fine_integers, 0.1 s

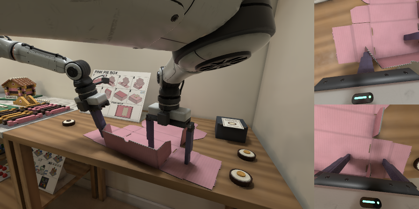R 605 -168 16, 9 0 -100, 1 -100 0, 128. L 551 90 33, 25 -15 -96, 2 -99 16, 0. Base. Camera 181 -379 301, 83 51 -24, 53 -84 4
60459,-16838,1558,-31371,-152,-1430,12794,55074,8998,3264,29635,540,3812,0,0,0,0

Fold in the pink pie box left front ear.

60454,-16829,-116,-31342,-193,-1455,12800,56926,6390,3470,29783,404,3599,9,9,6,-1
